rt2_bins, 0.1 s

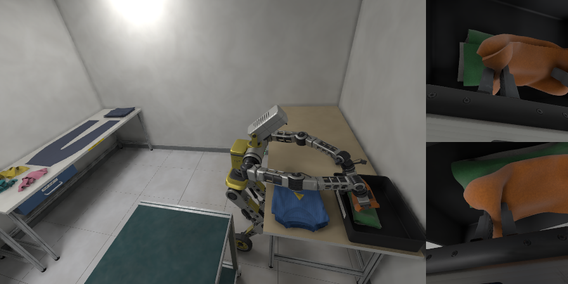R 705 -191 914, 43 17 -89, -15 98 11, 14. L 689 -42 916, 53 -21 -82, -4 -97 22, 12. Base. Camera 327 -1159 1913, -40 75 -54, 91 39 -13

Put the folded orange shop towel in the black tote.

0 127 128 124 128 128 128 234 128 128 125 128 130 128 236 128 128 128
